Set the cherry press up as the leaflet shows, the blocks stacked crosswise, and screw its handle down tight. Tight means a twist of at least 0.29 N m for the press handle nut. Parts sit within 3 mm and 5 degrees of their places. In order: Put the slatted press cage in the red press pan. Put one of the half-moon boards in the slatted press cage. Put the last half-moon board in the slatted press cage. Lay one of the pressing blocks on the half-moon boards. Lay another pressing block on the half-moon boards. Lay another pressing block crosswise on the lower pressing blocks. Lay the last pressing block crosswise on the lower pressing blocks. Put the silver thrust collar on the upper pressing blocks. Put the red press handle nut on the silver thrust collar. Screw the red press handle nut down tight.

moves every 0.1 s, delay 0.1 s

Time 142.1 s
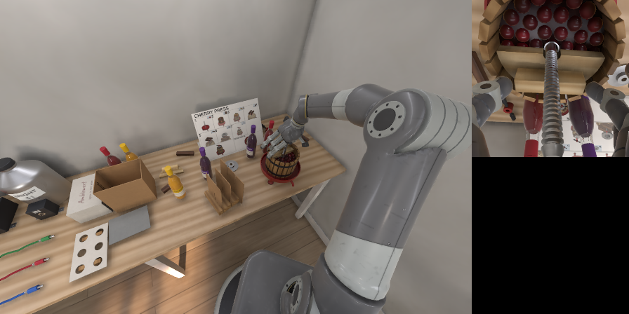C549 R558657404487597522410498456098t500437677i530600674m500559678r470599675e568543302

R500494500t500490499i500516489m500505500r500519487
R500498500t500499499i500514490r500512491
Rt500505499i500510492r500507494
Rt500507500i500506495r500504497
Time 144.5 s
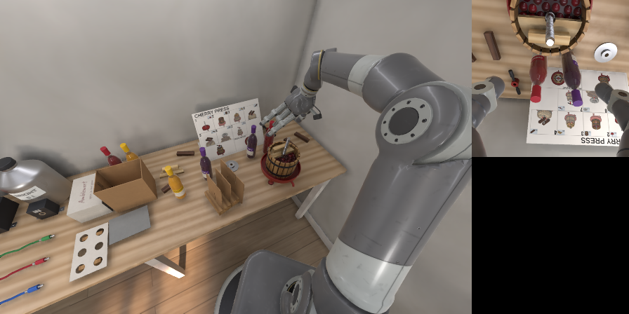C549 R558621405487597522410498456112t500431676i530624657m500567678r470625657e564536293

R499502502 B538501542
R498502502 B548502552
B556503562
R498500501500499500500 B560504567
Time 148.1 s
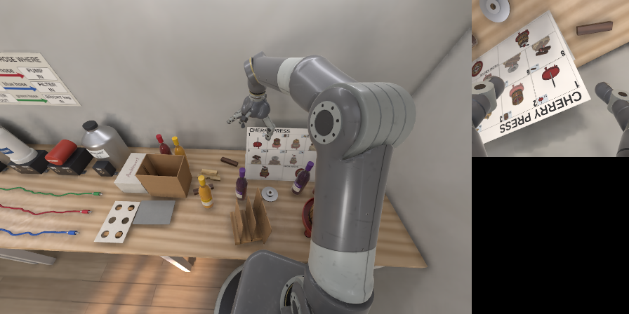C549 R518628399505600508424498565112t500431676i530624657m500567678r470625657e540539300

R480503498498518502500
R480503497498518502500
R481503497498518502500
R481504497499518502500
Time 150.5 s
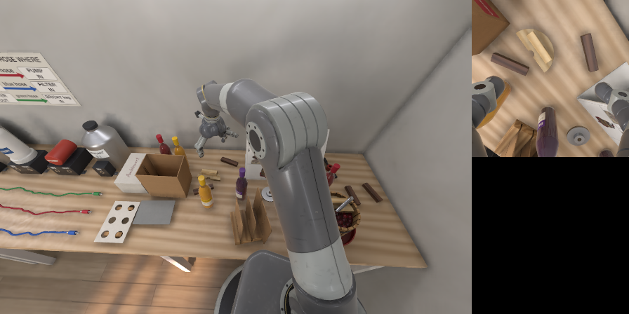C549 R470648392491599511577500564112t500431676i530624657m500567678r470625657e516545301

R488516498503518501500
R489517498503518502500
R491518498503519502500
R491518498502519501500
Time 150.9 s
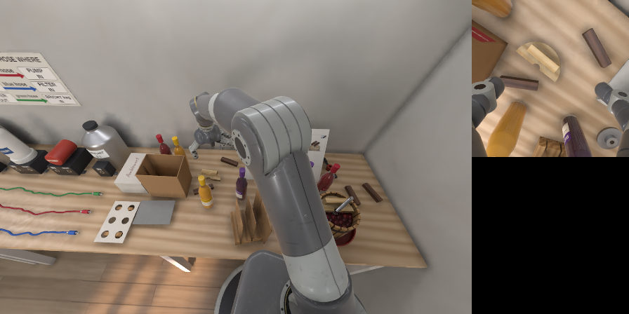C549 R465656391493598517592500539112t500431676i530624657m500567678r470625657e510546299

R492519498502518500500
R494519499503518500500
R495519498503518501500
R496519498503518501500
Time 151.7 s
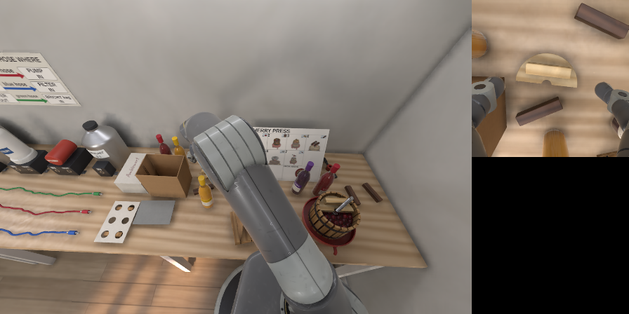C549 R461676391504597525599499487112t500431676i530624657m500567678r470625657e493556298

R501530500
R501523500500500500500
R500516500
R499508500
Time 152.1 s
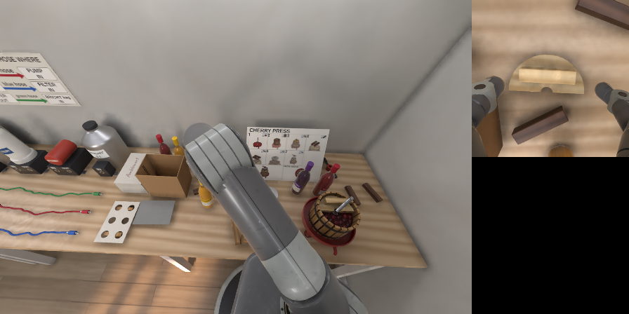C549 R461688391505597525599499485112t500431676i530624657m500567678r470625657e490561301

hold
hold
hold
R501503500t500503500m500496500
R501507500
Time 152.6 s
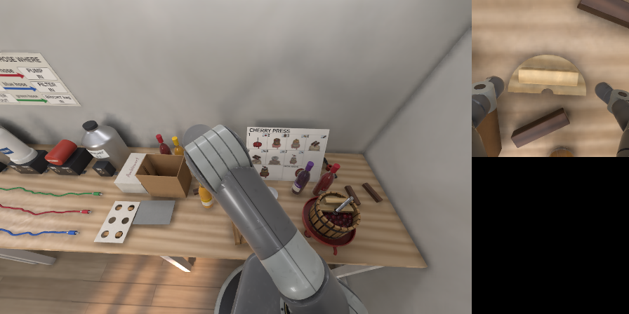C549 R461688391505597525599499485112t500431676i530624657m500567678r470625657e490562301

R501511500500501500500t500503500m500496500
R500512501t500503500m500496500
R500513500t500503500m500496500
R500513500t500503500m500496500
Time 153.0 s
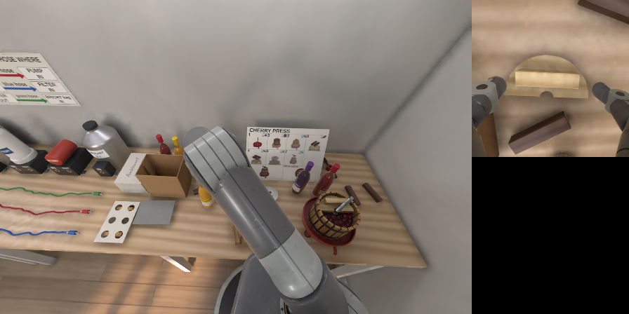C549 R461693391505597525599499485104t500434676i530624657m500562678r470625657e488565303

R500509500t500503500m500496500
R500506500t500503500m500496500
Rt500503500m500496500
Rt500504500m500495500
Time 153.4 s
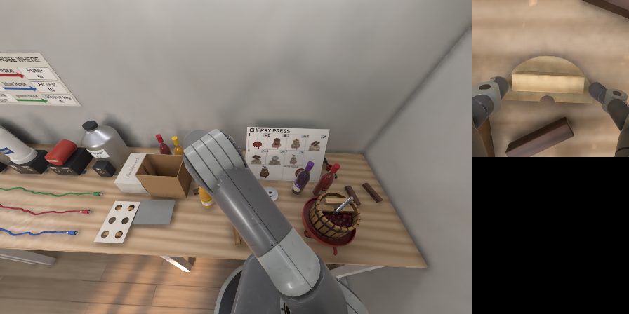C549 R461697391505597525599499485097t500437676i530624657m500557678r470625657e488566304

Rt500504500m500495500
Rt500504500m500495500
Rm500495500
Rt500499500m500495500
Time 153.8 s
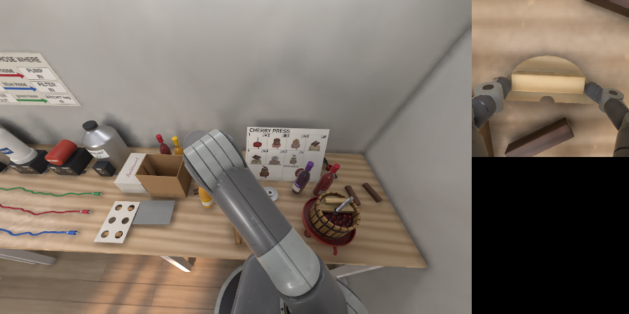C549 R461697391505597525599499485087t500440676i530624657m500551678r470625657e488566304

Rt500503500i500499501m500493499r500499501
Rt500513500i500495504m500481498r500494505
R500499500t500522498i500493506m500470494r500493506
R500491500t500523498i500492506m500468494r500492506
R501480500t500525497i500492506m500465492r500492506
R501466500500496500500i500492506r500492506
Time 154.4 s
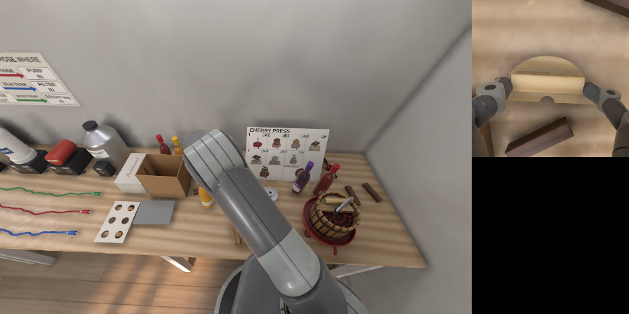C549 R461694391505597525599499485084t500443676i530617663m500549678r470617663e489564302

R501457500500492500500i500492505r500492505
R501453500500487500500i500492505r500492505
R501454500500484500500i500492505r500492505
R500455500500482500500i500492505r500492505
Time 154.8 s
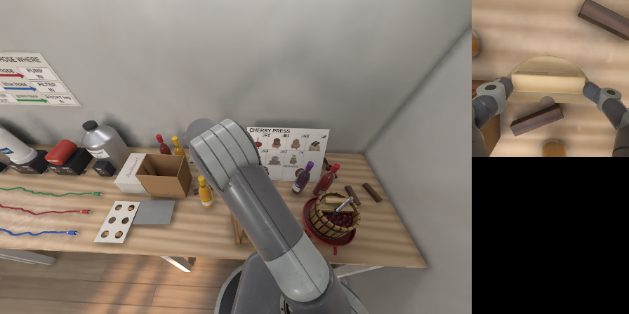C549 R461673391500596526600499503083t500443676i530606670m500550678r470606670e497552298

R501456500499481500500i500492504r500492505
R502457499499482500500i500491504r500493504
R505457499500482500500
R508458496500481500500
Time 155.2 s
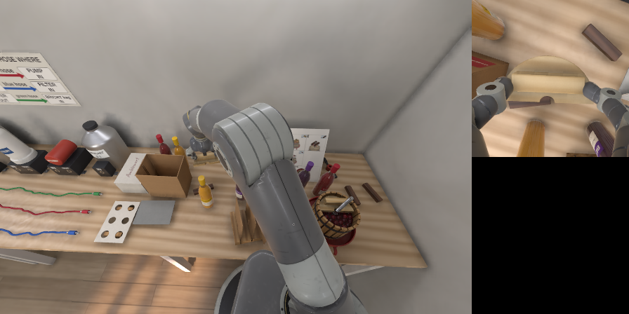C549 R462657390494596525596499528083t500443676i530597675m500550678r470598675e508543294

R513460493499481500500
R519464489499482500500
R524467486499482500500
R528471484499482500500
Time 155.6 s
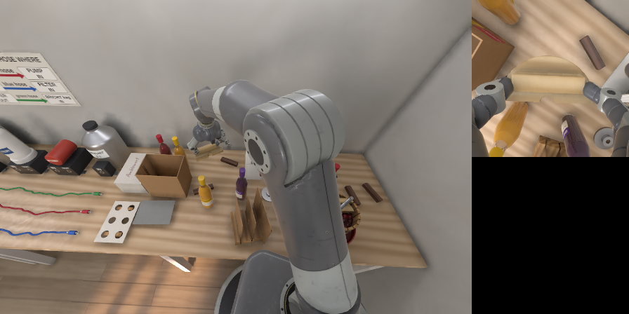C549 R468640386487597523584499554083t500443676i530595676m500550678r470597676e520535288

R531476482499482500500
R534481481499481500500
R535484480499481500500
R536487479499482500500
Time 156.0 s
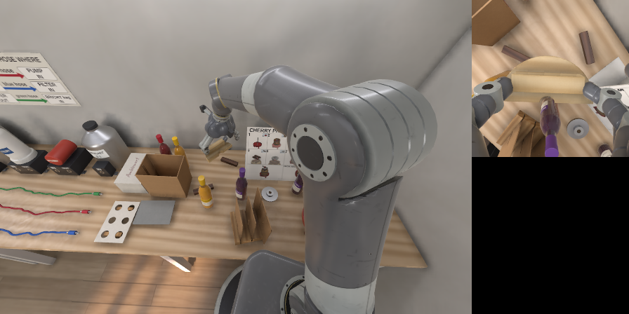C549 R482629378481596518565499576083t500443676i530595676m500550678r470597676e532529279

R537490479499482500500
R537492479499482500500
R538494479499482500500
R538496478499482500500
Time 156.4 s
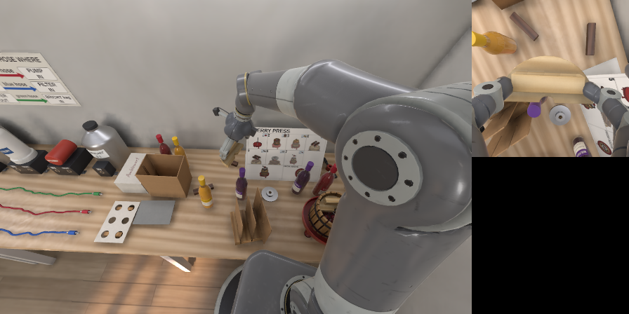C549 R498625369476596512541498591083t500443676i530595676m500550678r470597676e539525269

R538497478499482500500
R538497478499482499500
R538497478499481499500
R538497478498481500500
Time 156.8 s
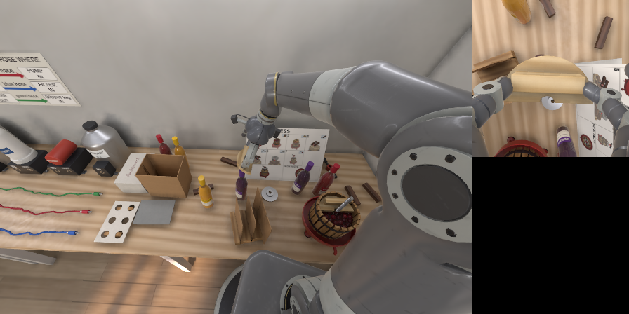C549 R514623359474596505514498599083t500443676i530595676m500550678r470597676e543523262

R538498479498482500500
R538498479499482499500
R538497478499482499500
R538497478499482499500
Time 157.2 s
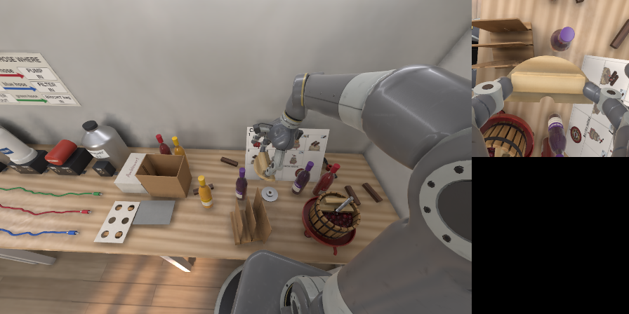C549 R530622349474596498485498599083t500443676i530595676m500550678r470597676e545522257

R538498478499481500500
R538497479499481500500
R538497479499482499500
R538497478499482499500
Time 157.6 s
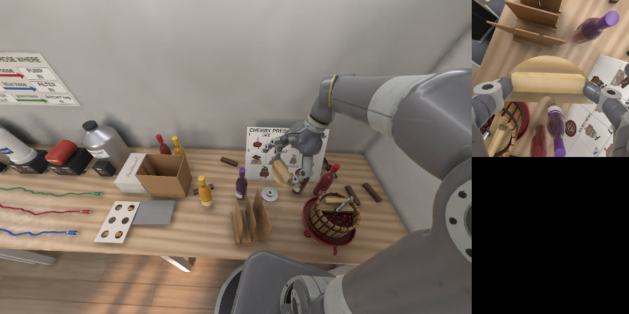C549 R547620339475596491457498590083t500443676i530595676m500550678r470597676e547522253

R537498478499482499500
R538498478499482499500
R538497478498481499500
R538497478498481499500
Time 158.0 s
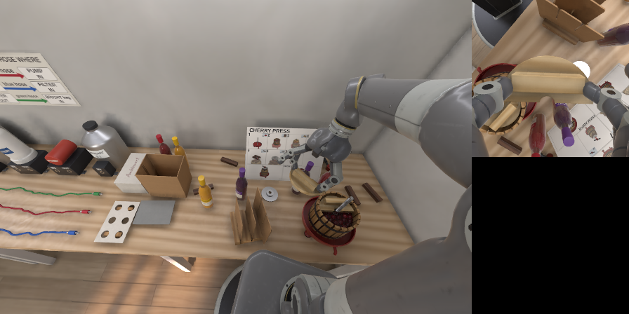C549 R565619328480597483431498572083t500443676i530595676m500550678r470597676e547522251

R538497479499482499500
R538497478499482499500
R537497478499482499500
R537498478499482499500
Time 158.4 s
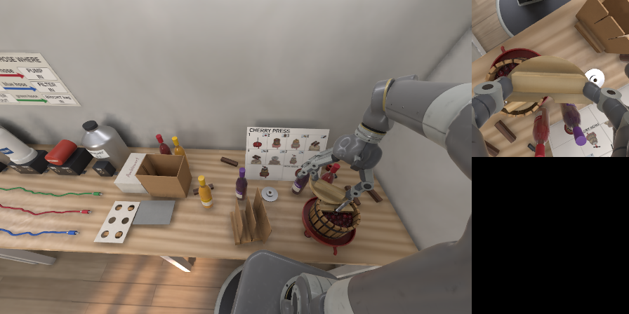C549 R582617318486597479413498550083t500443676i530595676m500550678r470597676e548522249

R537500478499481499500
R536507479499481500500
R532515481499482500500
R523526487499483499500
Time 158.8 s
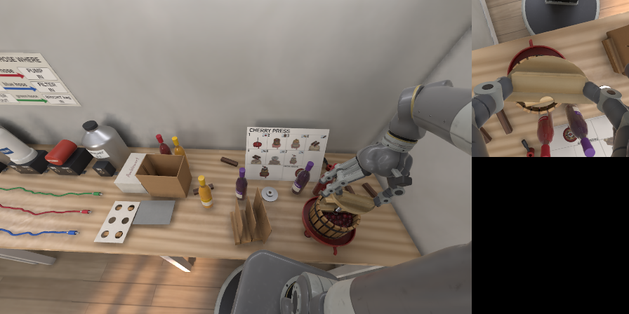C549 R595619310491597475404498526083t500443676i530595676m500550678r470597676e549522249

R512536493500484499500
R505543498500487499500
R502544502500491499500
R500538507
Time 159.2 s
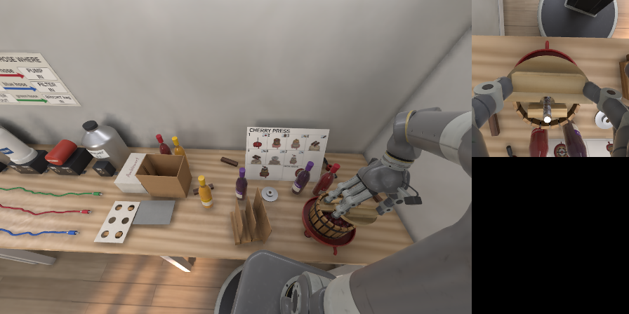C549 R601636307497596473400498504083t500443676i530595676m500550678r470597676e551523257

R499531510501499499500
R499522509
R500515505
R500507501
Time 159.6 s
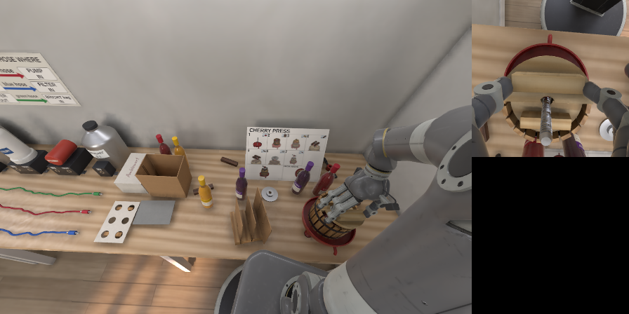C549 R600648310498596473400499502083t500443676i530595676m500550678r470597676e554524265

R500502500
hold
hold
R500500501
R500501503
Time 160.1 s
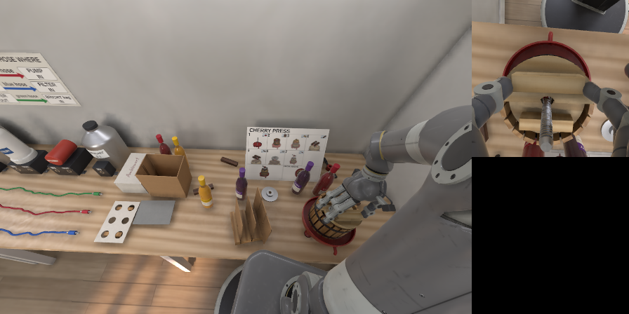C549 R601649311498597474400499502083t500443676i530595676m500550678r470597676e554524265

R500502505
R500502505
R499502505
R499502505
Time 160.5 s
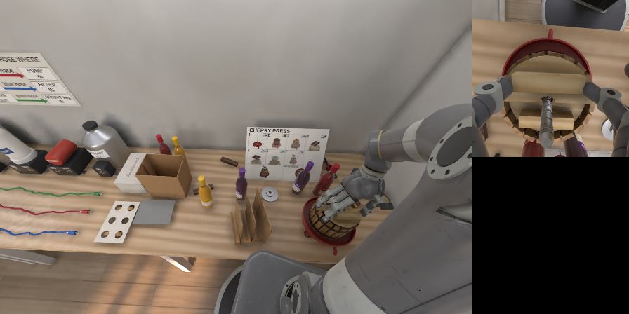C549 R600650313498597474400499502083t500443676i530595676m500550678r470597676e554525267

R500503504
R500504502
R500505500501501500500
R500505499
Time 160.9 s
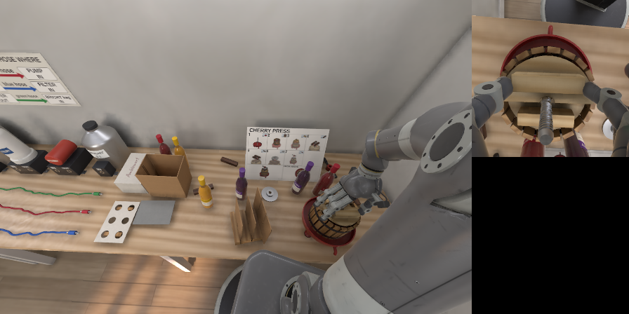C549 R600652314498597474400499502083t500443676i530595676m500550678r470597676e555525269

R501505498
R501505498
R500505498
R500504499
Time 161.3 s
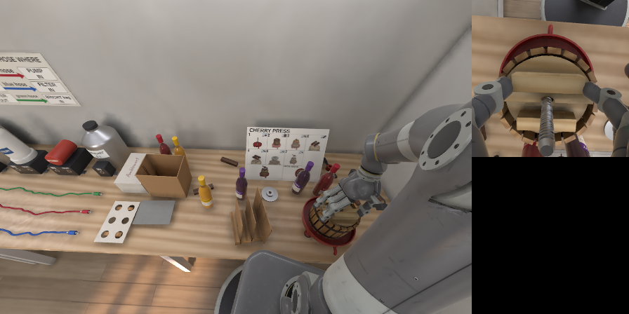C549 R601654313498597475400499503083t500443676i530595676m500550678r470597676e555525270

R500504500
R500505500
R500505500
R500505500
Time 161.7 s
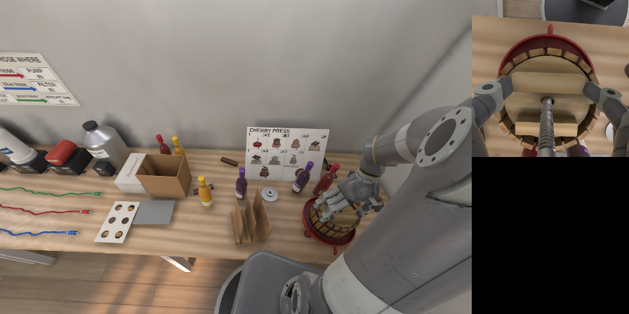C549 R600657313498597475400499503083t500443676i530595676m500550678r470597676e556526271

R500505500
R500505500
R500504500
hold
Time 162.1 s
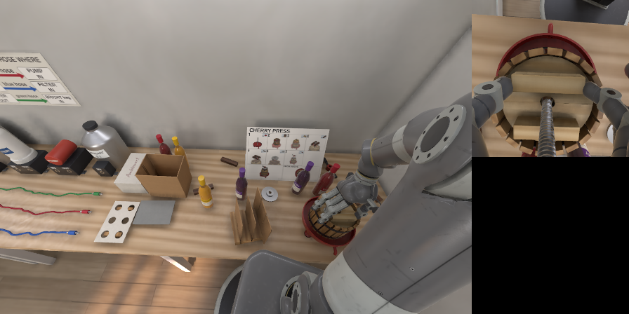C549 R601659313498597475400499503083t500443676i530595676m500550678r470597676e556526273

R500500500
hold
hold
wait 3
R500499500t500514499m500478497
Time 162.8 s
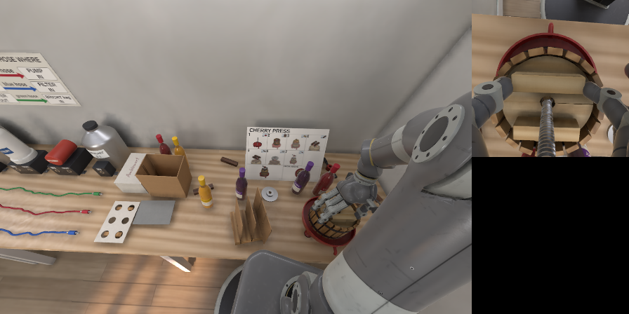C549 R601659313498597475400499503083t500443676i530595676m500550678r470597676e556526273

R500498500t500502500m500496500
R500498500t500499500m500501500
R500498500t500498500m500502500
R500496500t500497501m500503500
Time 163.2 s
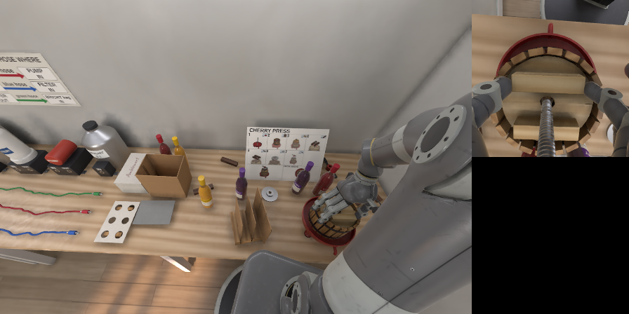C549 R600658313498597475400499503088t500441676i530595676m500552678r470597676e556526272

R500494500t500492501i500505498m500508500r500505497
R500492500t500488501i500515492m500515500r500515491
R500491500t500490500i500517491m500512500r500520487
R500494500t500494499i500516490
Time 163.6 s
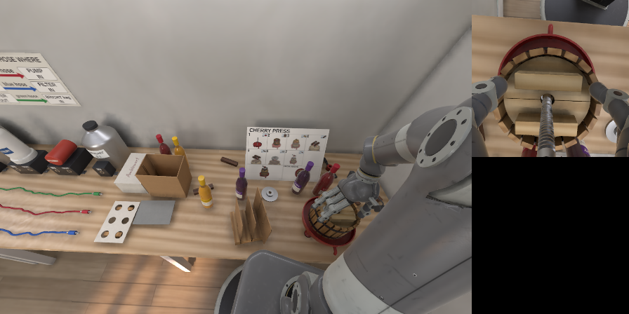C549 R600655313498597475400499503110t500431677i530607670m500564678r470609669e555525270

Rt500499499i500514490r500514490
R500500500t500502499i500512491r500509493
Ri500509493r500506495
R500499500t500496500m500506500
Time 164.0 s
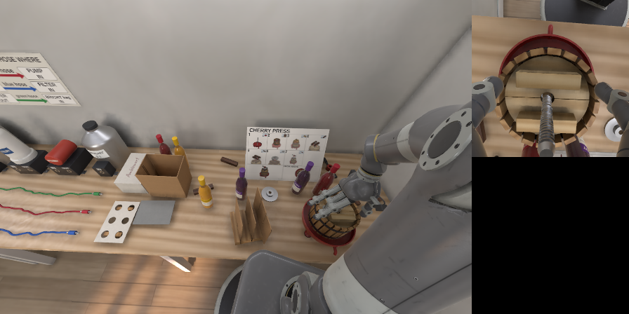C549 R600654313498597475400499503112t500431676i530623659m500566678r470623659e555525270

R501492500t500490500m500510500
R502484501500501500500t500491500r500501499
R504474502502505500500
R508467504503508500500
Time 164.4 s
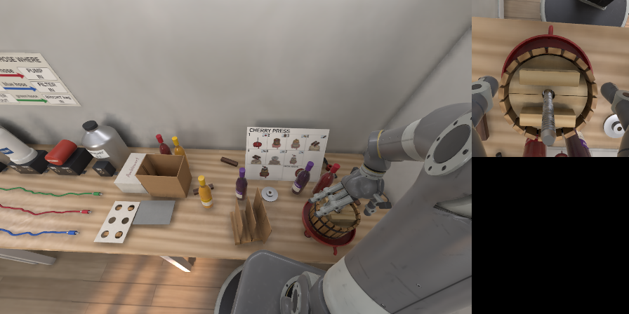C549 R601647314498597476400499506130t500423676i530624657m500575678r470624657e554524265

R515467508503510499500
R521472513503511499500
R528479518504512500500
R535486521504513499500
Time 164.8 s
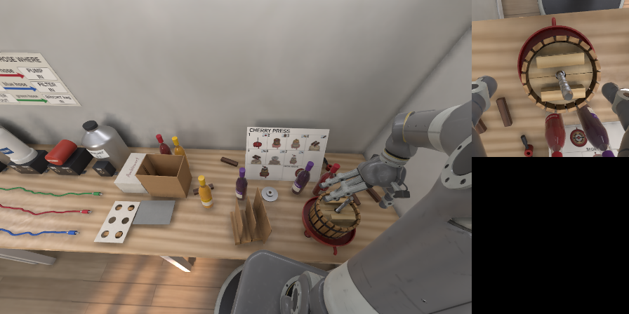C549 R610635319495598483403499523131t500422676i530624657m500576678r470624657e555524264

R540495524505514498500
R543502526505515498500
R544507526505515497500
R544511526506515497500
